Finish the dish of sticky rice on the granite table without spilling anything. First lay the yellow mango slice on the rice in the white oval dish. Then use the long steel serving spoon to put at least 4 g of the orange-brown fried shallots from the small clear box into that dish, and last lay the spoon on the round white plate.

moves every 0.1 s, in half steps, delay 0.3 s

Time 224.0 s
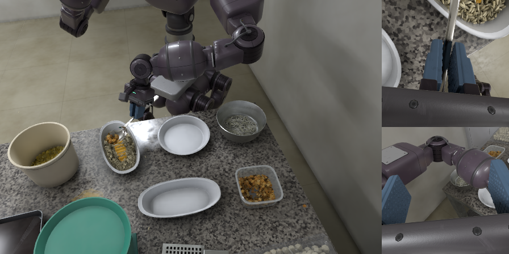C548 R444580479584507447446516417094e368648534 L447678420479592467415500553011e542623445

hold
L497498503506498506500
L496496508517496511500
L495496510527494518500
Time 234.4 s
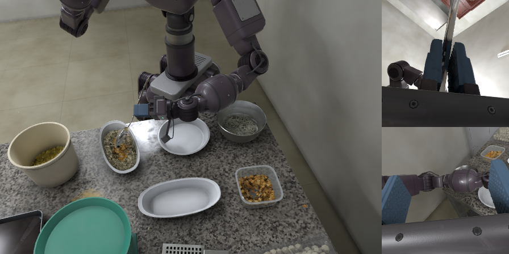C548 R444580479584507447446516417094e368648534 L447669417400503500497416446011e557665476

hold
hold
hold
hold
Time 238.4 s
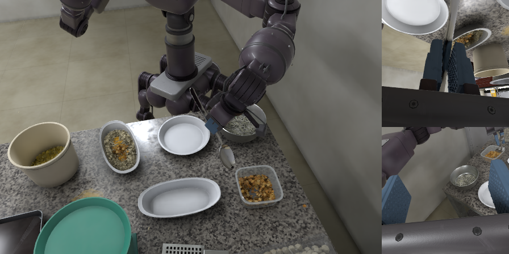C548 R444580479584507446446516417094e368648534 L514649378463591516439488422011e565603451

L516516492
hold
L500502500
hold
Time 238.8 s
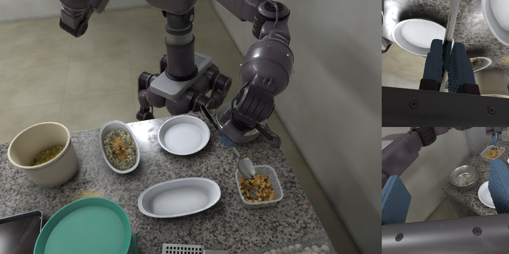C548 R444580479584507447446516417094e368648534 L523656372476595519438500421011e557605447

hold
hold
L500498500
hold
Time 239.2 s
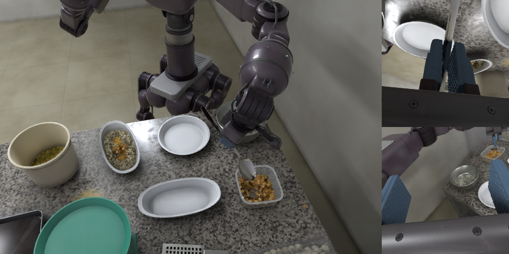C548 R444580479584507447446516417094e368648534 L523656372476595519438500421011e556606447

hold
hold
hold
hold
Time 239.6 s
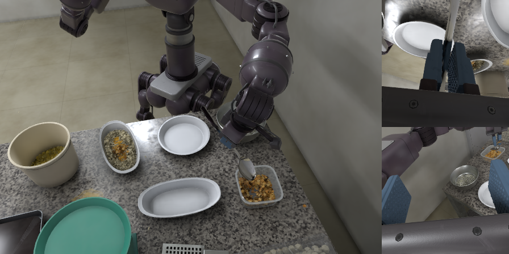C548 R444580479584507447446516417094e368648534 L523656372476595519438500421011e556606447

hold
hold
hold
hold
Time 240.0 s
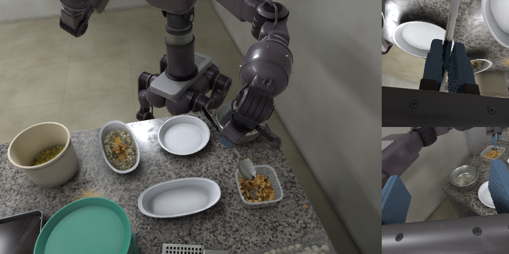C548 R444580479584507447446516417094e368648534 L523656372476595519438500421011e556606447

hold
hold
hold
hold
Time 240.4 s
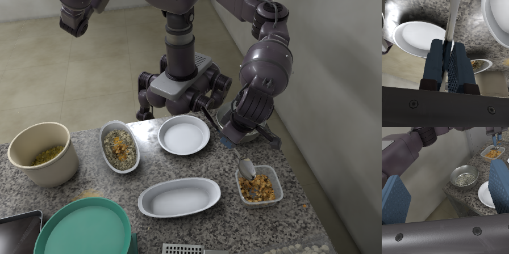C548 R444580479584507447446516417094e368648534 L523656372476595519438500421011e556606447

hold
hold
hold
hold
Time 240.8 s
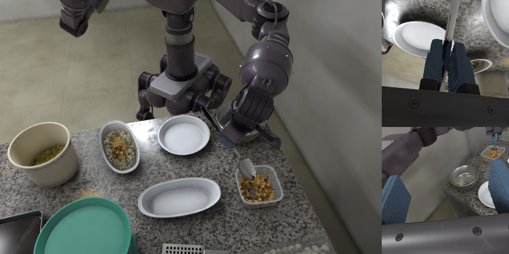C548 R444580479584507447446516417094e368648534 L523656372476595519438500421011e556606447

hold
hold
hold
hold
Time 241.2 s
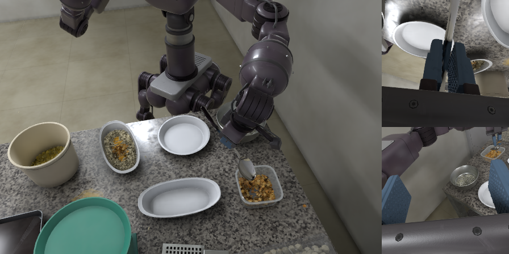C548 R444580479584507447446516417094e368648534 L523656372476595519438500421011e556606447

hold
hold
hold
hold
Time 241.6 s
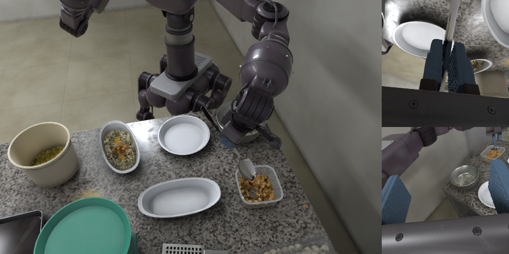C548 R444580479584507447446516417094e368648534 L523656372476595519438500421011e556606447

hold
hold
hold
hold
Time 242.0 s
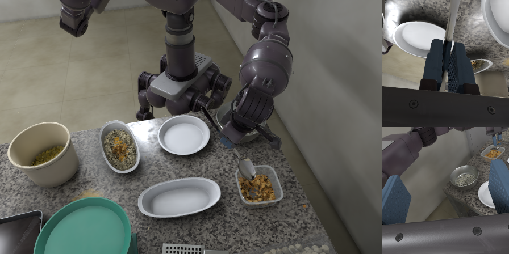C548 R444580479584507447446516417094e368648534 L523656372476595519438500421011e556606447

hold
hold
hold
hold
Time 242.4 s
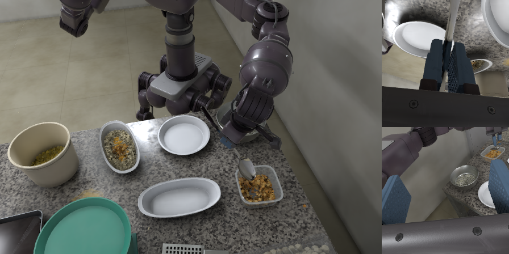C548 R444580479584507447446516417094e368648534 L523656372476595519438500421011e556606447

hold
hold
hold
hold
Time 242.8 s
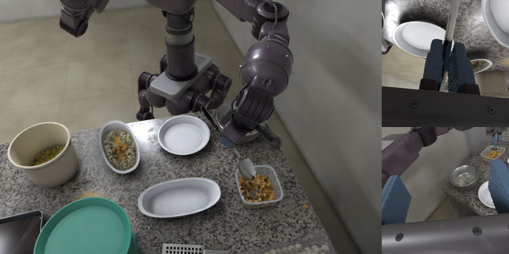C548 R444580479584507447446516417094e368648534 L523656372476595519438500421011e556606447

hold
hold
hold
hold
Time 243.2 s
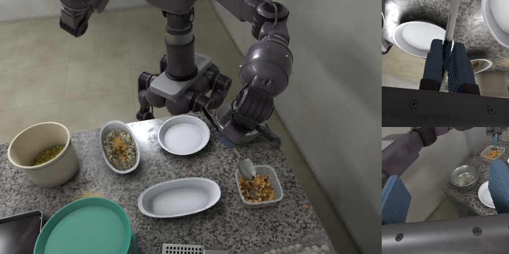C548 R444580479584507447446516417094e368648534 L523656372476595519438500421011e556606447

hold
hold
hold
hold
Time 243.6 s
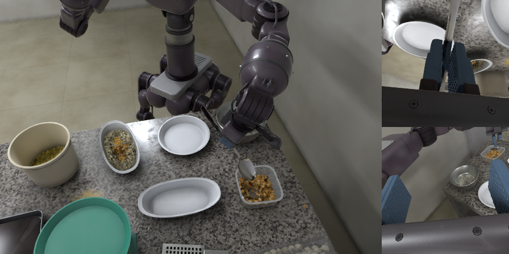C548 R444580479584507447446516417094e368648534 L523656372476595519438500421011e556606447

hold
hold
hold
hold
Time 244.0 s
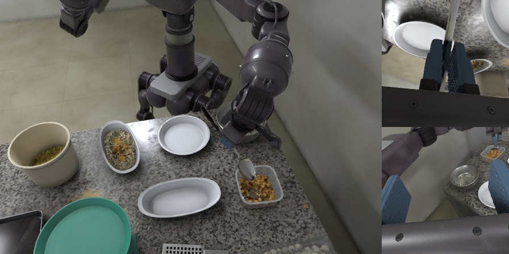C548 R444580479584507447446516417094e368648534 L523656372476595519438500421011e556606447

L502502499
L502516499
L503532497503500501500
L503546497503500503500
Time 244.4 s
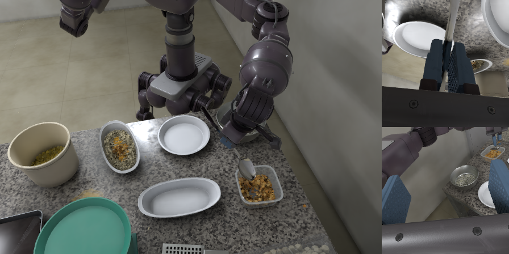C548 R444580479584507447446516417094e368648534 L523656372476595519438500421011e556606447

L505548496503500503500
L508542497
L507532496501500502500
L509524495
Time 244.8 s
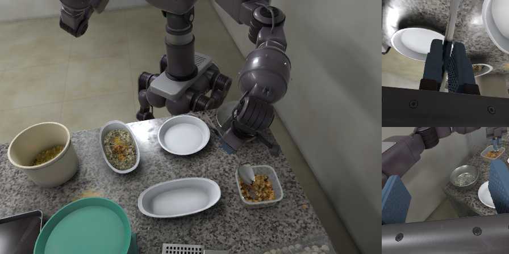C548 R444580479584507447446516417094e368648534 L524663371474594521438500421011e554609446

L508522493
L508520493
L508520493499500498500
L511518494496500495500
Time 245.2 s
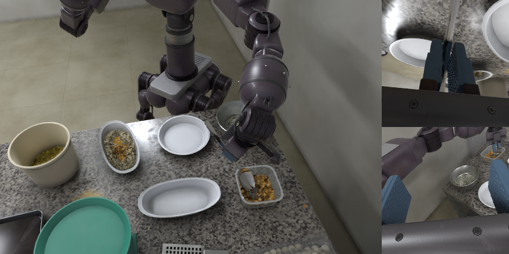C548 R444580479584507447446516417094e368648534 L525670371473594521438500421011e551613445

L513516494496500493500
L518512492496500495500
L518508492497500497500
L520506489
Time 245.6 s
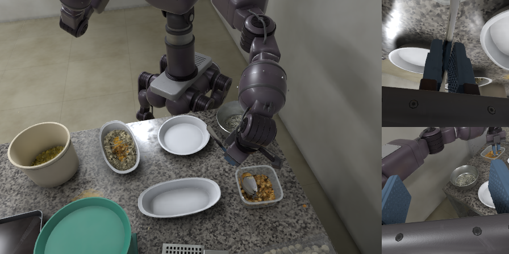C548 R444580479584507447446516417094e368648534 L527674369475595520438500421011e548615445

L521504487499498498500
L516508490496500493500
L509516497491500486500
L507526502484500478500
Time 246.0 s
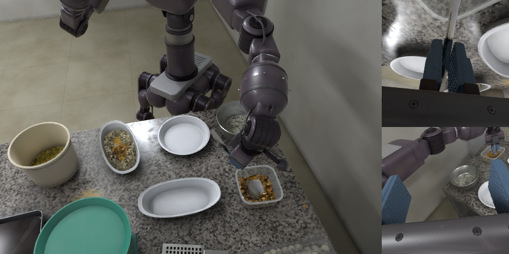C548 R444580479584507447446516417094e368648534 L531675367477596518438500421011e546615444

L503530503478500474500
L499536503475500470500
L497534503475500470500
L500526500478500474500
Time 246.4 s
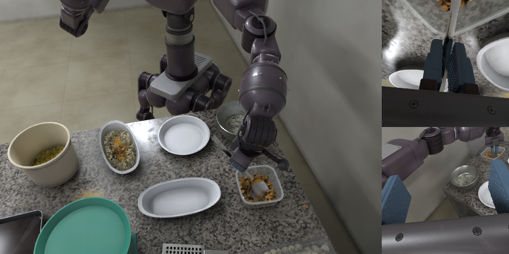C548 R444580479584507447446516417094e368648534 L533679366488599510439501421011e549615445

L501516497482500477500
L501510497483500481500
L500506500485500480500
L499502503485500482500
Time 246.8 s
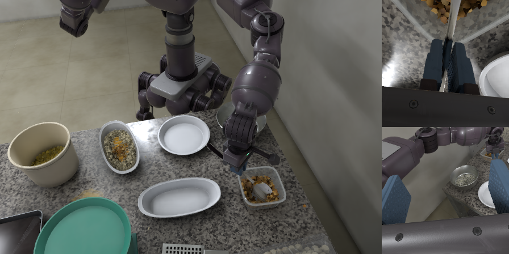C548 R444580479584507447446516417094e368648534 L533685367508599494439500421011e556614447

L495498504486500484500
L493494504489500485500
L492490507489500487500
L488484508492500490500
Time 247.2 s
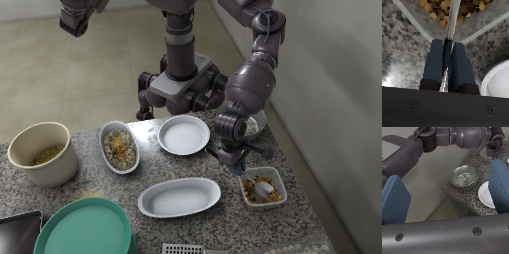C548 R444580479584507447446516417094e368648534 L533686367521596483439500421011e557613448

L488476508496500493500
L488466508498500494500
L491460510
L490454508
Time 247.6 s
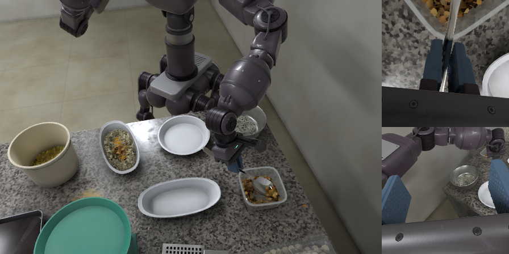C548 R444580479584507447446516417094e368648534 L531684368529593477439500421011e558611448

L490450508
L491454505
L495462504
L496478501
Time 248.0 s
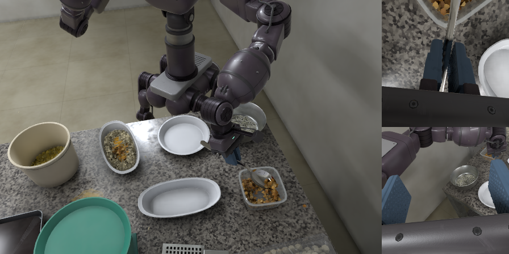C548 R444580479584507447446516417094e368648534 L529676370531592476439500421011e560607448

L498490501
hold
L500500500
hold
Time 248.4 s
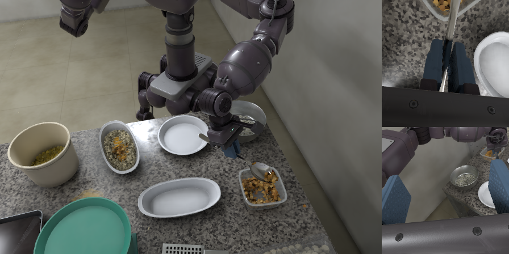C548 R444580479584507447446516417094e368648534 L528669371531592477439501421011e561603449

hold
hold
hold
hold
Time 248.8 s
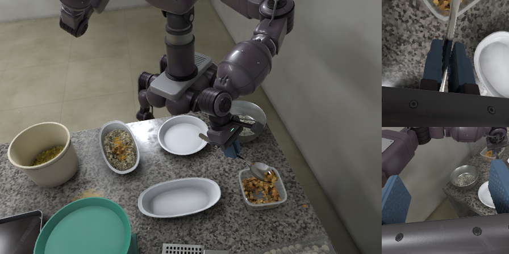C548 R444580479584507447446516417094e368648534 L528669371531592477439501421011e561603449

hold
hold
hold
hold
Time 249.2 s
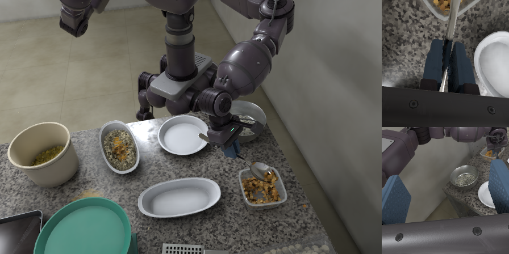C548 R444580479584507447446516417094e368648534 L528669371531592477439501421011e561603449

hold
hold
hold
hold
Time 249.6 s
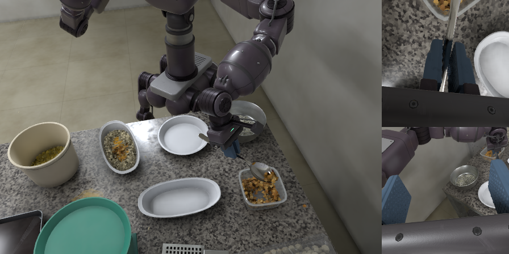C548 R444580479584507447446516417094e368648534 L528669371531592477439501421011e561603449

hold
hold
hold
hold
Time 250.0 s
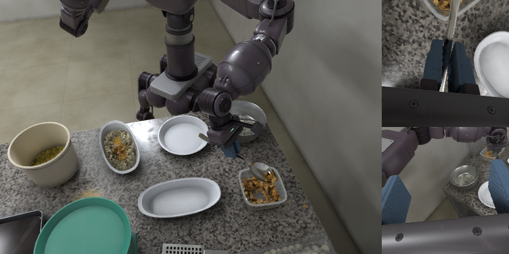C548 R444580479584507447446516417094e368648534 L528669371531592477439501421011e561603449

hold
hold
hold
hold
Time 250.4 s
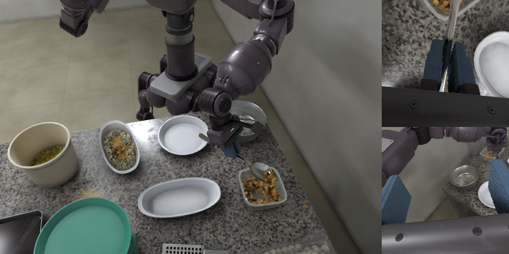C548 R444580479584507447446516417094e368648534 L528669371531592477439501421011e561603449

hold
hold
hold
hold
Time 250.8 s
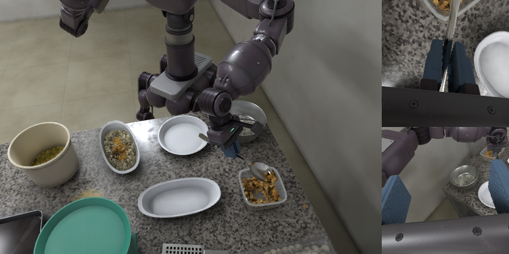C548 R444580479584507447446516417094e368648534 L528669371531592477439501421011e561603449

hold
hold
hold
hold
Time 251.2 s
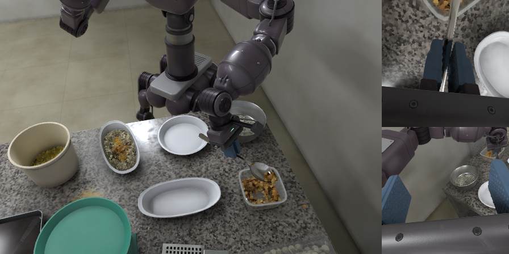C548 R444580479584507447446516417094e368648534 L528669371531592477439501421011e561603449

hold
hold
hold
hold
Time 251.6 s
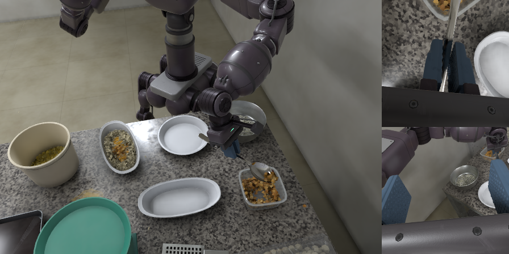C548 R444580479584507447446516417094e368648534 L528669371531592477439501421011e561603449

hold
hold
hold
hold
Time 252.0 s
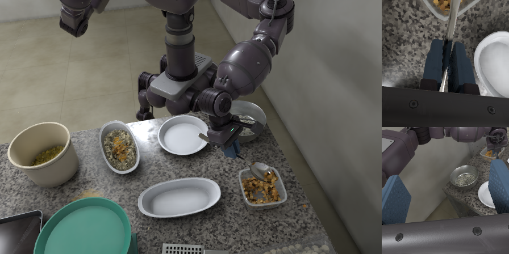C548 R444580479584507447446516417094e368648534 L528669371531592477439501421011e561603449

hold
hold
hold
hold
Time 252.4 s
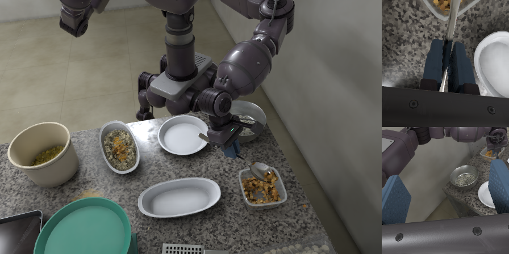C548 R444580479584507447446516417094e368648534 L528669371531592477439501421011e561603449

hold
hold
hold
hold
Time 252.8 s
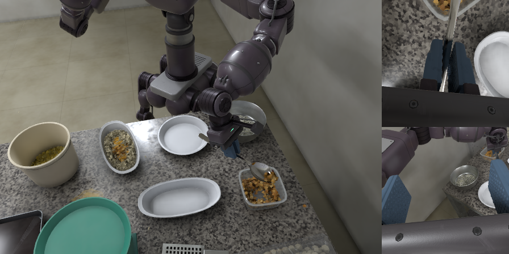C548 R444580479584507447446516417094e368648534 L528669371531592477439501421011e561603449

hold
hold
hold
hold
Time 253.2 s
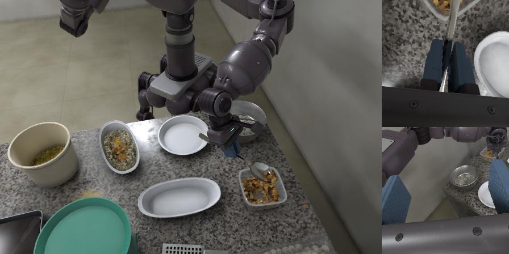C548 R444580479584507447446516417094e368648534 L528669371531592477439501421011e561603449

hold
hold
hold
hold
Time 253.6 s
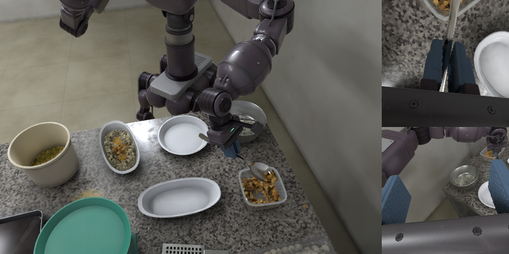C548 R444580479584507447446516417094e368648534 L528669371531592477439501421011e561603449

hold
hold
hold
hold
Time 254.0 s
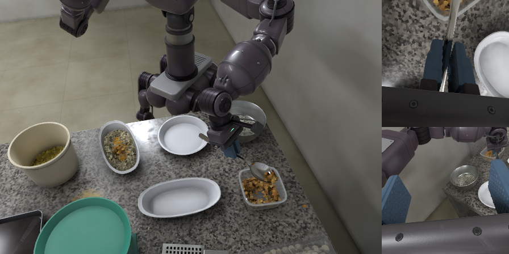C548 R444580479584507447446516417094e368648534 L528669371531592477439501421011e561603449

hold
hold
hold
hold
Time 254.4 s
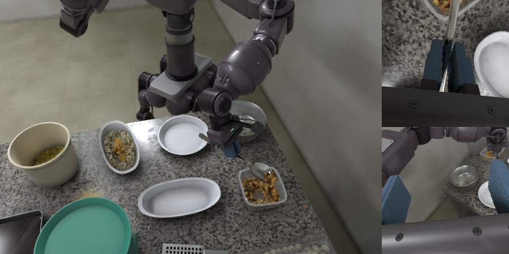C548 R444580479584507447446516417094e368648534 L528669371531592477439501421011e561603449

hold
hold
hold
hold
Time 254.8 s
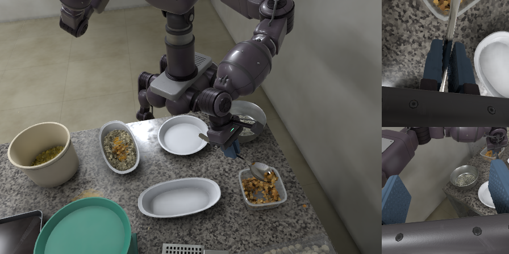C548 R444580479584507447446516417094e368648534 L528669371531592477439501421011e561603449

hold
hold
hold
hold
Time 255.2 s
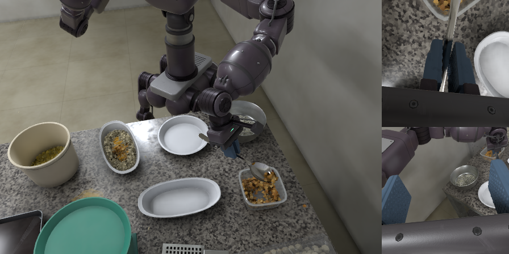C548 R444580479584507447446516417094e368648534 L528669371531592477439501421011e561603449

hold
hold
hold
hold
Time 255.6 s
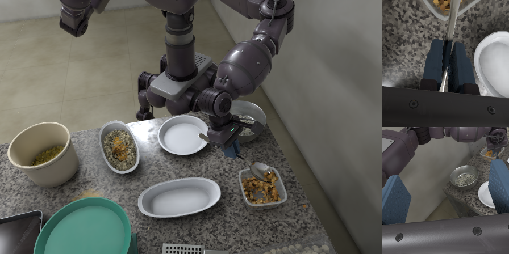C548 R444580479584507447446516417094e368648534 L528669371531592477439501421011e561603449

hold
hold
hold
hold
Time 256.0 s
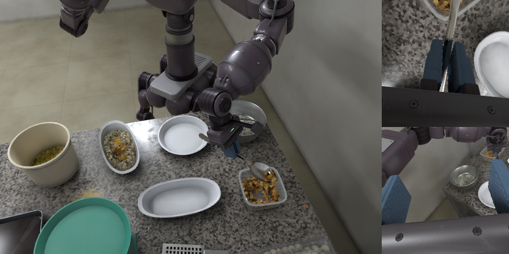C548 R444580479584507447446516417094e368648534 L528669371531592477439501421011e561603449

hold
hold
hold
hold
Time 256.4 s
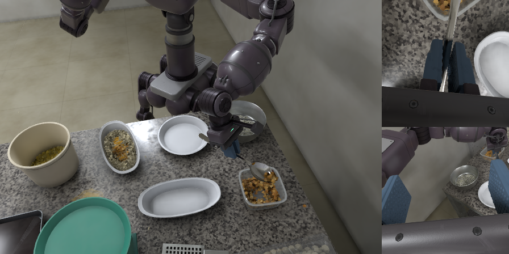C548 R444580479584507447446516417094e368648534 L528669371531592477439501421011e561603449

hold
hold
hold
hold
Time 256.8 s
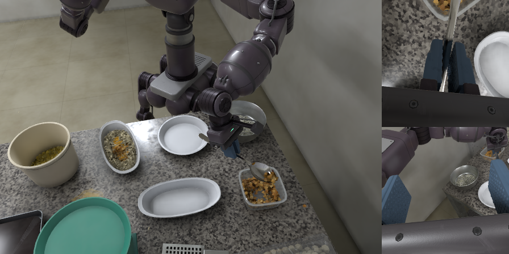C548 R444580479584507447446516417094e368648534 L528669371531592477439501421011e561603449

hold
hold
hold
hold
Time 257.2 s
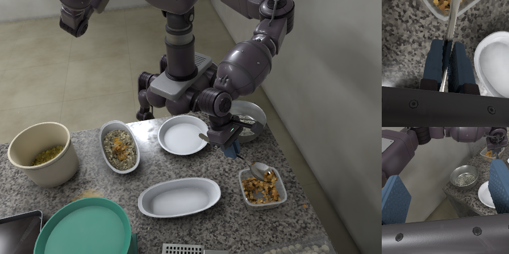C548 R444580479584507447446516417094e368648534 L528669371531592477439501421011e561603449

hold
hold
L489498510497506499500
L475498521497512499500
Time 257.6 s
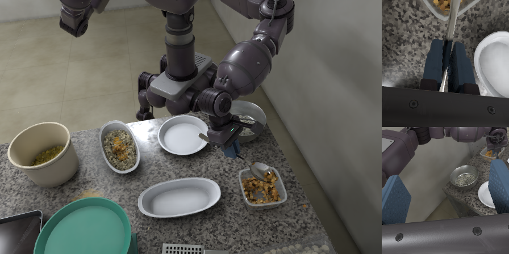C548 R444580479584507447446516417094e368648534 L528669371531592477439501421011e561603449

L464500531500516500500
L459500535500518500500
L450500545500524500500
L440498552500528500500
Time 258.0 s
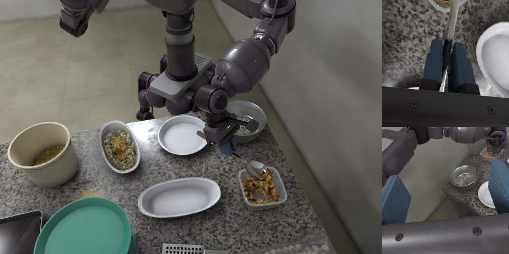C548 R444580479584507447446516417094e368648534 L524669374530592474434500425011e562602449

L435498556500532500500
L435498556500532500500
L436500554500534500500
L435498552500534500500
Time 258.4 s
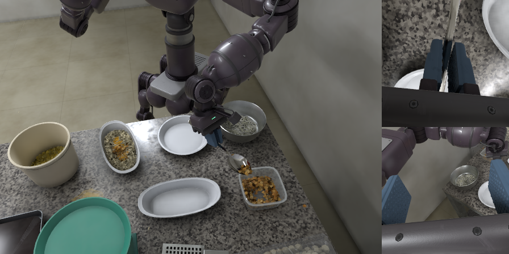C548 R444580479584507447446516417094e368648534 L513669383525592469422500437011e564601450

L435498552500534500500
L436498549500532500500
L438500547500532500500
L439500544502532499500
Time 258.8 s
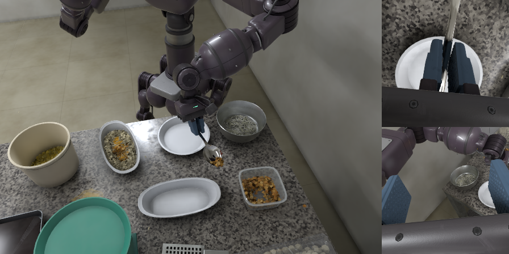C548 R444580479584507447446516417094e368648534 L500669394517592464410500457011e564601450

L440500542500534500500
L440498540500534500500e480502490
L441500537500534500500
L440498533500532500500
